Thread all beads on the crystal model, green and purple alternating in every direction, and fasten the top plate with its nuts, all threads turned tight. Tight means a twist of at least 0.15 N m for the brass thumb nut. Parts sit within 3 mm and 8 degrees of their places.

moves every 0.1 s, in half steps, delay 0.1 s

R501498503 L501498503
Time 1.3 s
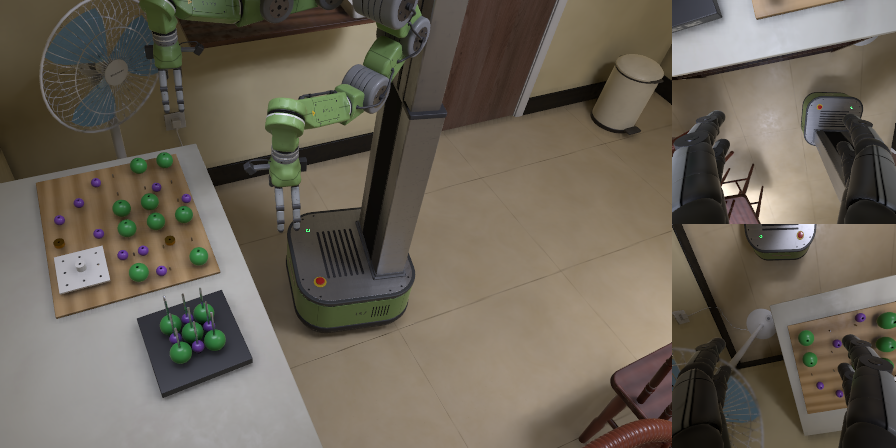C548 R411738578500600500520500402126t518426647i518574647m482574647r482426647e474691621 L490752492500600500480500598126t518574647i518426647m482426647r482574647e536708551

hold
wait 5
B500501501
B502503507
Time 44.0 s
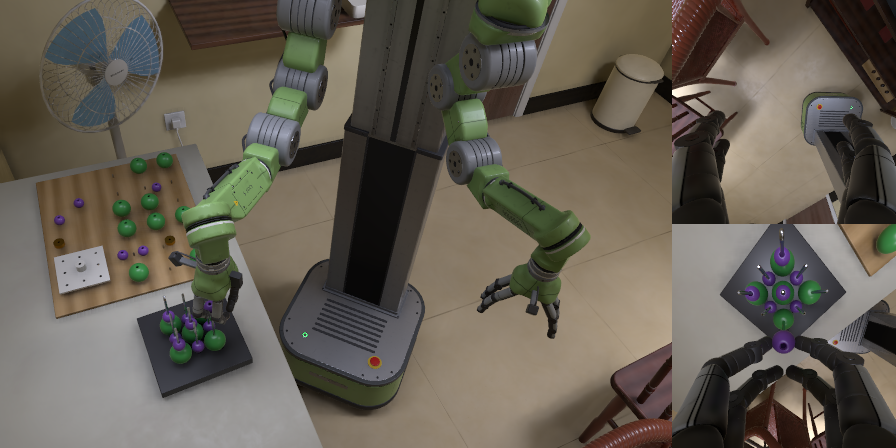C548 R462748414500600501531499595021t518481647i518518647m482509643r482491643e484698487 L617752421500600500407500538126t518574647i518426647m482426647r482574647e594709491

hold
R501502503
R501506503
R501512503
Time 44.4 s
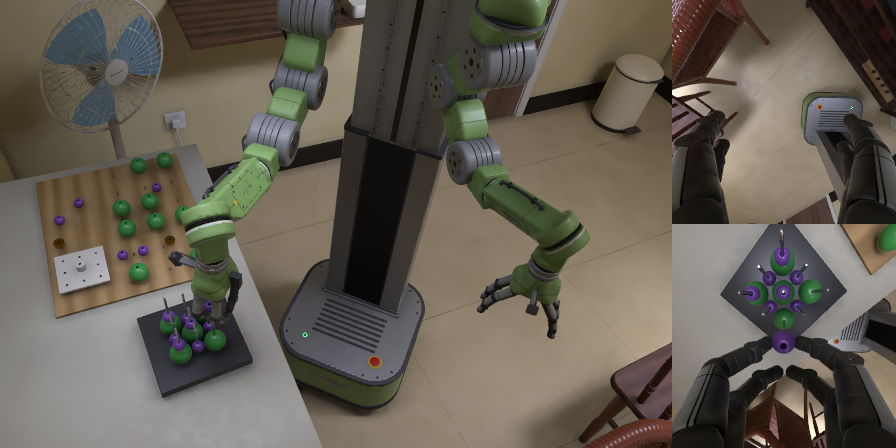C548 R462749414500600500532500595021t518481647i518518647m482509643r482491643e484698487 L617752420500600500407500537126t518574647i518426647m482426647r482574647e594709491

R499514502
R499518502
R501524503
R501536503
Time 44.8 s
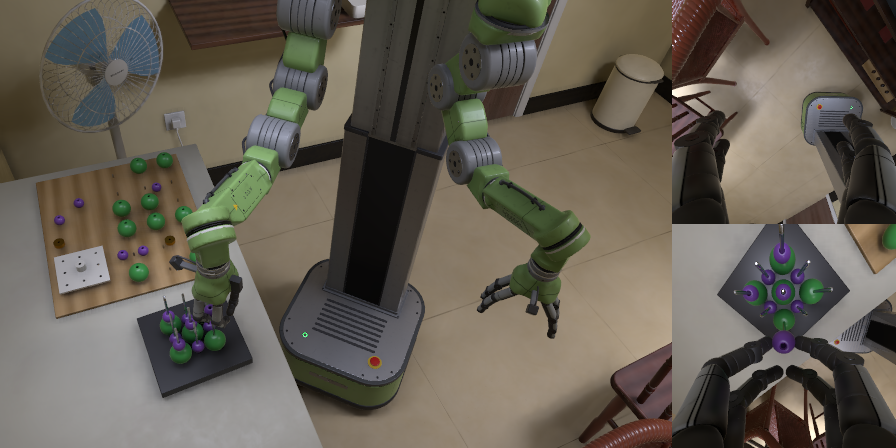C548 R462752414500600500532500595021t518481647i518518647m482509643r482491643e484700487 L617752421500600500407500538126t518574647i518426647m482426647r482574647e594709491

R500548504
R499552502
R499552502
R501546503
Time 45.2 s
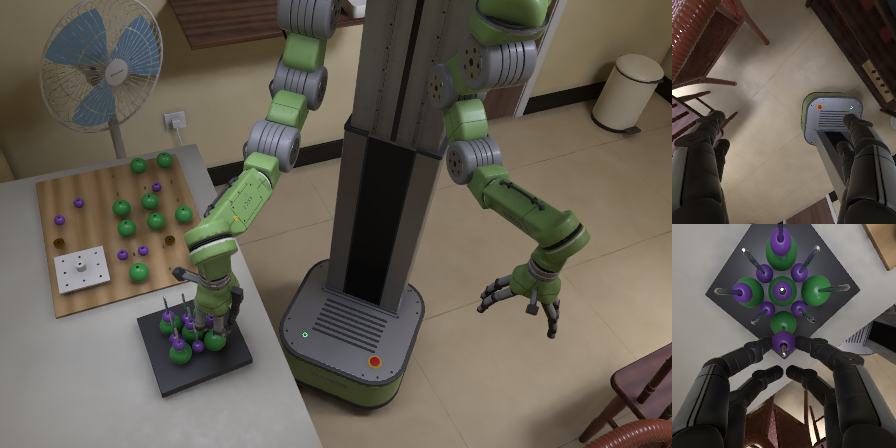C548 R462762414501600500532499595021t518482646i518519647m482509643r482491643e485704487 L617752421500600500407500538126t518574647i518426647m482426647r482574647e594709491

R501540503t500505498i500492498
R501528503t500502499i500497499
R498514504t500499500i500501500m500501500r500499500
Rt500499500i500501500m500502500r500498500
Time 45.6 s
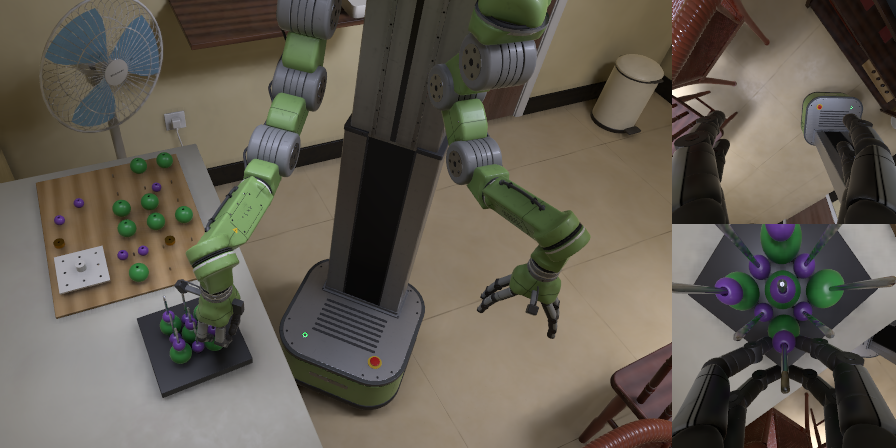C548 R462771414500600500532499595022t518481646i518519647m482509643r482491643e485707487 L617752420500600500407500538126t518574647i518426647m482426647r482574647e594709491

R501500503t500498500i500502500m500503500r500497500
R501500503t500497500i500502500m500503500r500497500
Ri500502500m500503500r500497500
Rt500499500m500506502r500493502
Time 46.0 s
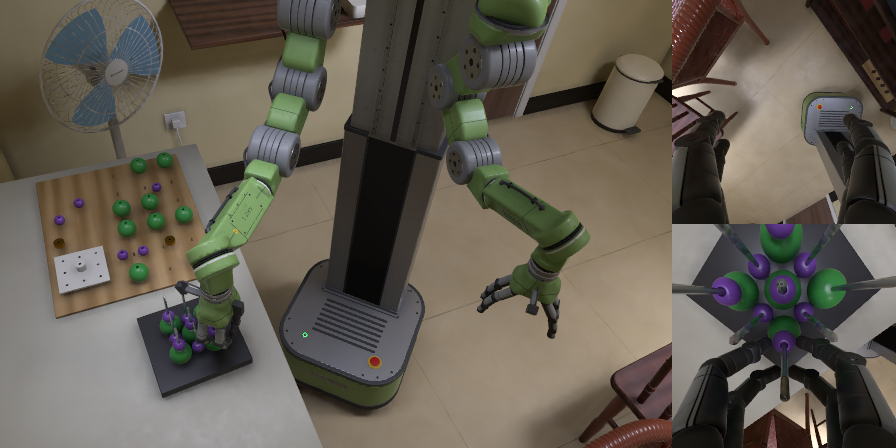C548 R462771414500600500532500595027t518479647i518521647m482512643r482489643e485707488 L617752421500600500407500538126t518574647i518426647m482426647r482574647e594709491

Rm500507502r500492502
R501488503i500500499m500507502r500493502
R501468503r500495502
R499448502m500503501r500497501
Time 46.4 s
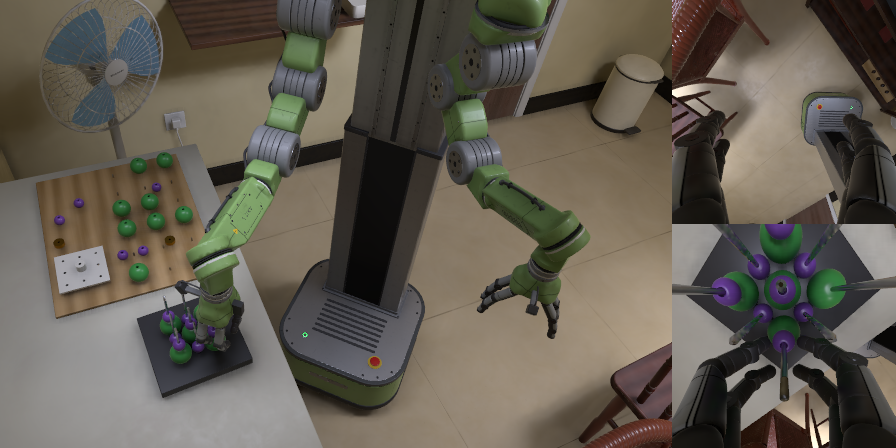C548 R462771414500600500532500595029t518478647i518522647m482519645r482481645e485707488 L617752420500600500407500538126t518574647i518426647m482426647r482574647e594709491

R499434502
R501424503
R501422503
R487430516502496501500t500499500i500501500m500502500r500499500
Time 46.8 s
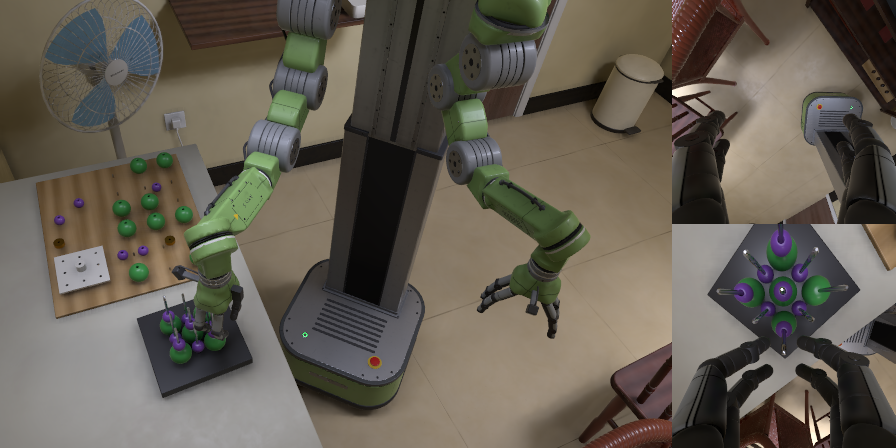C548 R462757414500600500532500595029t518478647i518522646m482521646r482479646e485703488 L617752421500600500407500538126t518574647i518426647m482426647r482574647e594709491

R468448544502490501500
R446470571501482498500r500499500
R432490590501474498500
R423500602502470501500
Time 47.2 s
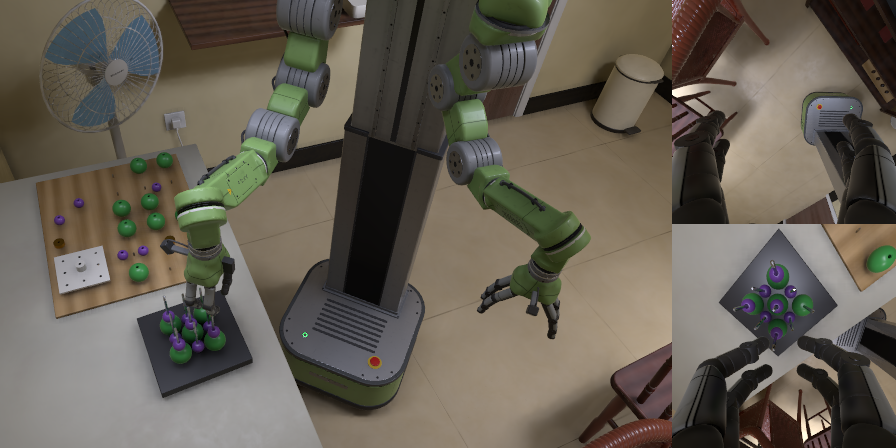C548 R456746422500600499525501597030t518477647i518523646m482523646r482478646e483699493 L617752420500600500407500538126t518574647i518426647m482426647r482574647e594709491

R421504605502468501500
R422512604503468499500
R424522600503468499500e491494552 Le501502498
R426534597502468501500
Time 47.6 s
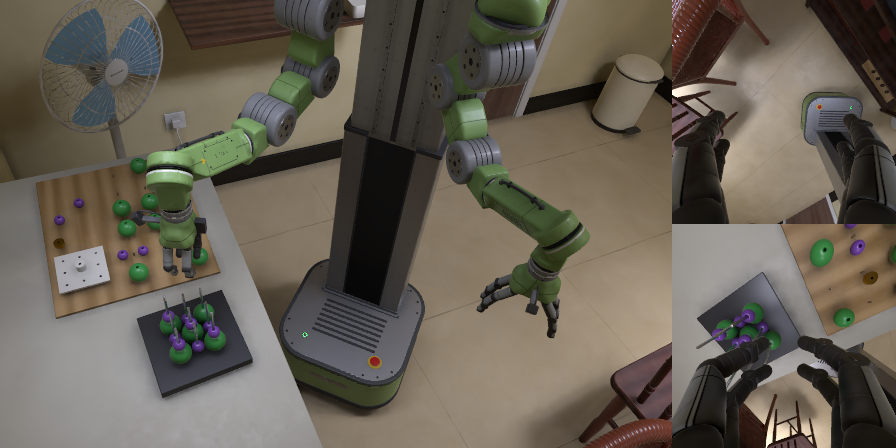C548 R439747443500600499502501600030t518477647i518523646m482523646r482477646e480700507 L617751421500600500407500537126t518574647i518426647m482426647r482574647e594709491

R430548594502468501500
R431558592502470501500
R432560590500470500500
R436560586499470502500
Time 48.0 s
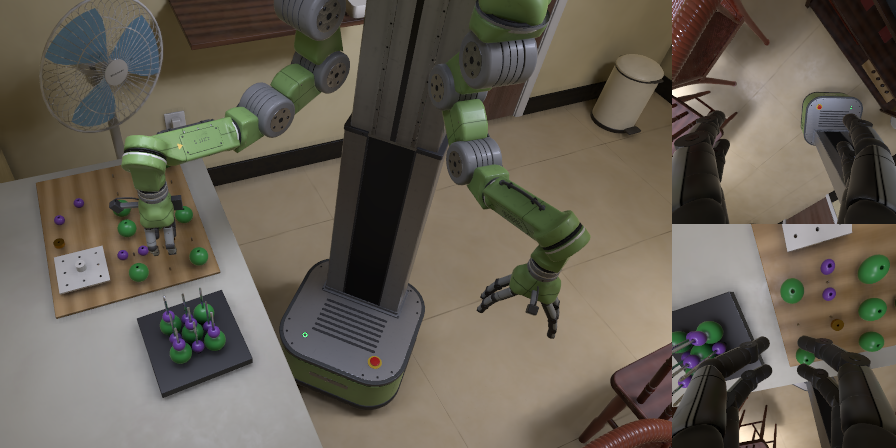C548 R423756463501600500478500598030t518477647i518523646m482523646r482477646e478702516 L617752421500600500407500537126t518574647i518426647m482426647r482574647e594709491

R443558578501474503500
R456552562501482503500
R472542540501490503500
R486528522
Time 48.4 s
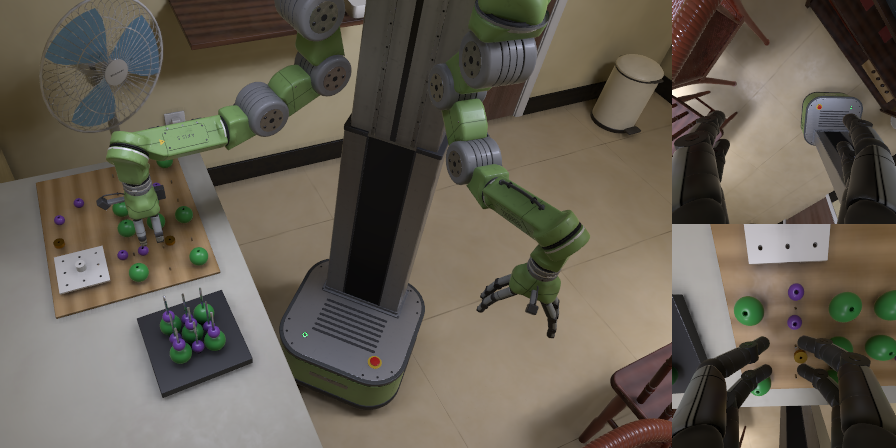C548 R411769479501600500460501592030t518477647i518523646m482523646r482477646e475706521 L617751421500600500407500537126t518574647i518426647m482426647r482574647e594709491

hold
R501500503
R501498503500500500500
hold
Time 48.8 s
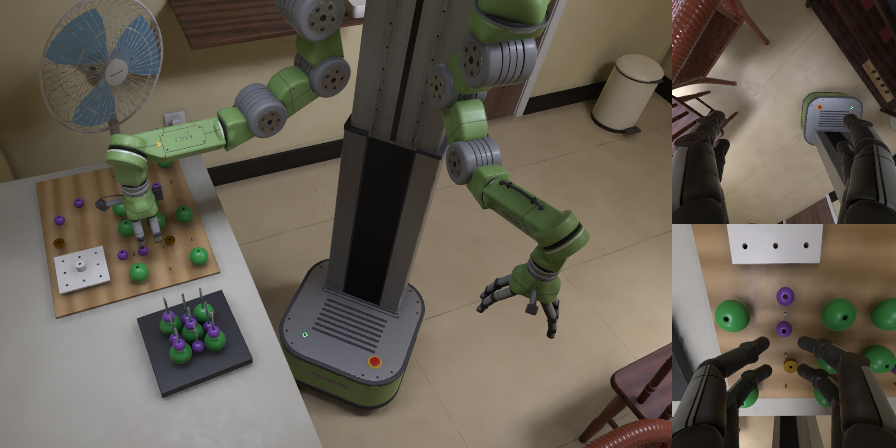C548 R409773482500600500459500591030t518477647i518523646m482523646r482477646e475707522 L617751421500600500407500538126t518574647i518426647m482426647r482574647e594709491

hold
R502514501
R502532501
R502544501
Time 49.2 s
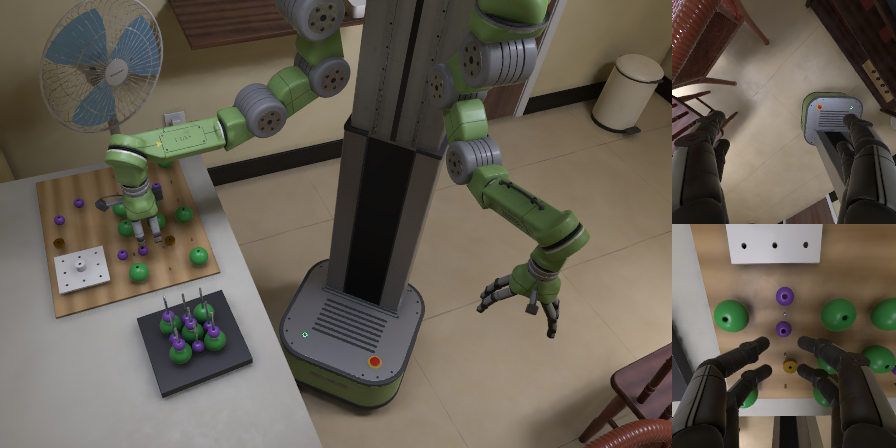C548 R409774482500600500459500591030t518477647i518523646m482523646r482477646e475707521 L617751421500600500407500538126t518574647i518426647m482426647r482574647e594709491

R502548501
R501542503
R501530503t500503500i500498500m500498500r500502500
R501518503t500505500i500496500m500493500r500505500
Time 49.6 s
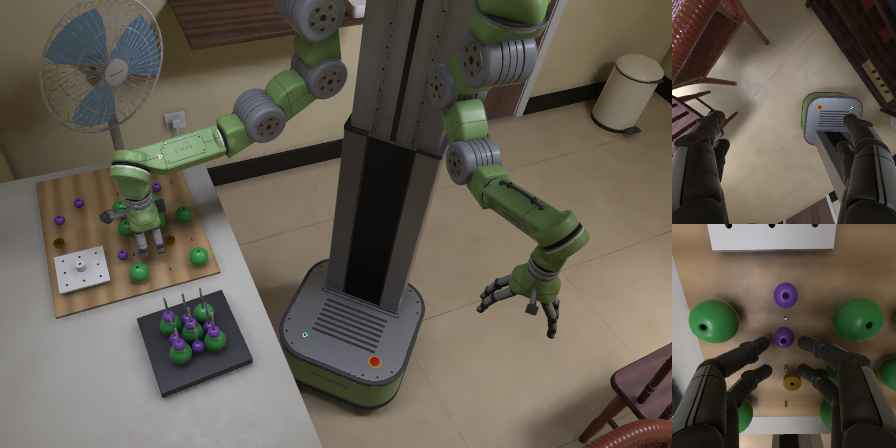C548 R409784482501600500459500591030t518477647i518523646m482523646r482477646e474710521 L617752421500600500407500538126t518574647i518426647m482426647r482574647e594709491

R502510501t500505500m500496500
R502504501t500505500i500496500m500496500r500505500
Rt500500499i500501500m500496500r500505500
Rt500499500
